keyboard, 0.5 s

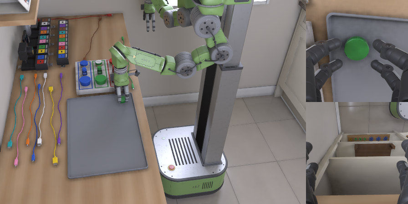R 5 1141 2058, 0 100 0, 17 0 -98, 126, tips 18 -74 147, 18 74 147, -18 74 147, -18 -74 147. L -121 1122 1315, 0 100 0, 24 0 -97, 45, tips 18 30 147, 18 -31 147, -18 -31 147, -18 31 147. Base. Camera 1157, 2 66 75, 100 -3 0

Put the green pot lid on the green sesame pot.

L> f14 x19 thumb 0 -9 0 index 0 7 0 middle 0 7 0 ring 0 -7 0
